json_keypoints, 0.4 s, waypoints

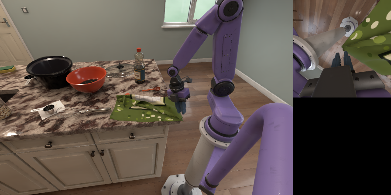R 186 -18 54, -35 0 -94, 94 -6 -35, 14. Camera 33 472 524, 48 -62 -62, -79 -61 0
{"arm": {"points": [228.2, -17.8, 166.3, 170.3, -16.5, 59.8, 202.4, -18.7, 47.9]}}

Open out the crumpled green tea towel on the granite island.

{"arm": {"points": [282.8, 17.3, 196.1, 236.4, 30.8, 84.0, 274.8, 10.7, 74.5]}}
